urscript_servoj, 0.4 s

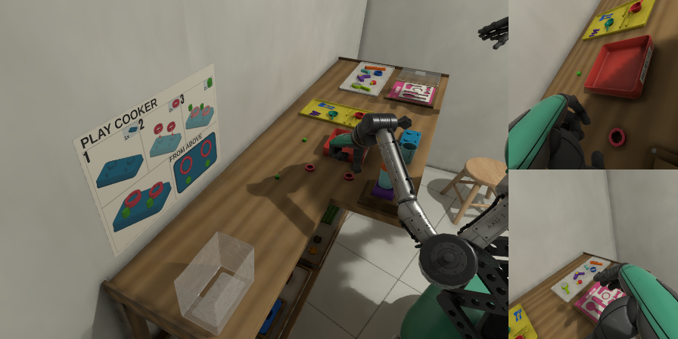R joints 7 59 54 143 67 -90 85, 430 -342 306, 60 48 -64, 69 -72 10, 96, tips 15 -12 123, 21 106 124, 4 106 125, -13 107 122, -28 104 102. L joints 23 54 -2 125 55 -81 11, 494 272 51, 0 1 -100, -94 33 1, 25, tips 16 -19 106, 16 -75 107, 6 -44 74, -10 -40 66, -21 -39 60. Torso joints 167. Base. Camera 48 1012 650, 61 -53 -60, -66 -75 0
servoj([0.1255, 1.0273, 0.9478, 2.4915, 1.1745, -1.5638, 1.4904]) # right
rq_move(0) # right
set_thumb([0.015, -0.012, 0.123]) # right
set_index([0.021, 0.106, 0.124]) # right
set_middle([0.004, 0.106, 0.125]) # right
set_ring([-0.013, 0.107, 0.122]) # right
set_little([-0.028, 0.104, 0.102]) # right
servoj([0.4072, 0.9358, -0.0395, 2.1740, 0.9672, -1.4158, 0.1948]) # left
rq_move(188) # left
set_thumb([0.016, -0.019, 0.106]) # left
set_index([0.016, -0.075, 0.107]) # left
set_middle([0.006, -0.044, 0.074]) # left
set_ring([-0.010, -0.040, 0.066]) # left
set_little([-0.021, -0.039, 0.060]) # left
set_torso([0.167])
set_base([0.000, 0.000, 0.0000])

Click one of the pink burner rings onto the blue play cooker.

servoj([0.4016, 0.9190, -0.0789, 2.1414, 1.0570, -1.3561, 0.0132]) # left
rq_move(189) # left
set_ring([-0.010, -0.041, 0.066]) # left
set_little([-0.020, -0.039, 0.060]) # left
set_base([0.000, 0.000, -0.0001])
